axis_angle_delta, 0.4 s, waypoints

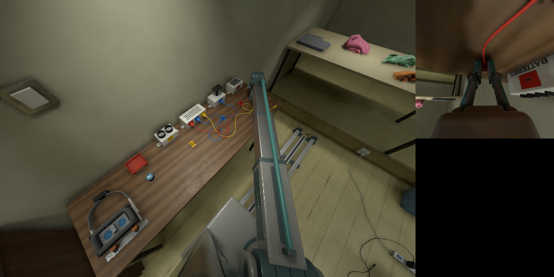R 867 604 22, 38 24 -89, -54 84 0, 12. Base. Camera 4 218 768, 37 37 -85, 70 -71 0

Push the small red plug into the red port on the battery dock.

position: 2.6 1.6 0.1; rotation: -0.08 0.07 0.99 36.6; gripper: 0.0
